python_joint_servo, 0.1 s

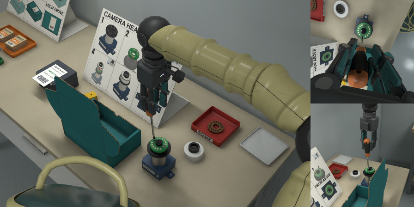R joints 135 5 72 90 -44 -81 -5, 603 222 1067, 0 1 -100, -98 19 0, 32. Torso joints 434. Camera -58 -207 1832, 60 39 -70, 54 -84 1
arm.servo_j([2.365, 0.085, 1.258, 1.563, -0.762, -1.410, -0.096])
arm.gripper.move(0.032)
torso.move(0.434)

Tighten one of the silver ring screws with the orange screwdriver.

arm.servo_j([2.441, 0.051, 1.158, 1.564, -0.668, -1.353, 0.324])
arm.gripper.move(0.023)
torso.move(0.435)
